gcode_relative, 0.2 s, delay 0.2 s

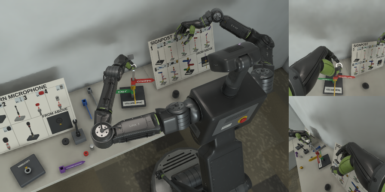R 489 -67 316, -38 66 -64, 87 50 -1, 26, tips 15 18 124, 15 76 126, 6 43 74, -10 40 66, -21 39 60. L 452 233 297, 1 -68 -73, -100 0 -1, 5, tips 16 -32 124, 16 -59 125, 7 -44 67, -10 -41 60, -21 -41 54. Base. Camera -487 704 1590, 48 -28 -83, -45 -89 5

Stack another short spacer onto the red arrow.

T1 G91 G1 X0.0 Y0.0 Z0.0 A0.0 B0.0 C0.0 S26.1
T2 G91 G1 X0.4 Y-0.1 Z-28.4 A0.0 B0.0 C0.0 S0.0
